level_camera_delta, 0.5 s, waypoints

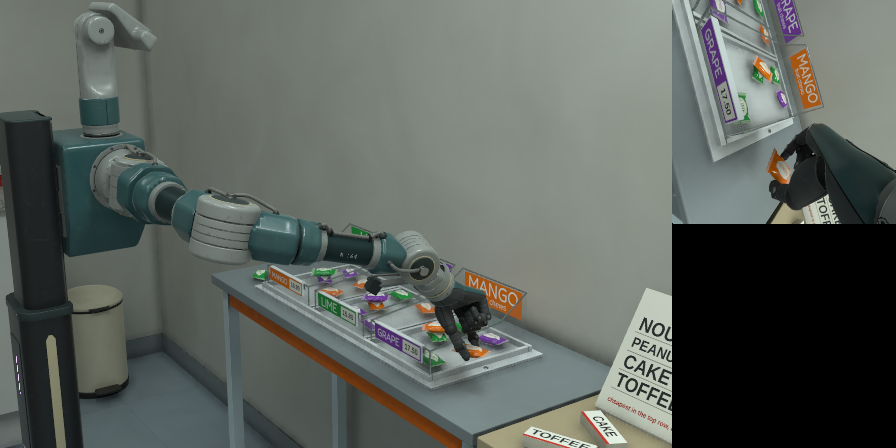R 227 636 1503, 36 91 -20, 46 1 89, 19, tips 15 23 124, 15 70 126, 6 43 68, -10 41 60, -21 40 54. Base. Camera 713, 0 26 97, 100 1 0

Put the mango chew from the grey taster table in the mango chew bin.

R503460614501544500485t501505499i500494499m500500500r500500499l500500500 B500500500
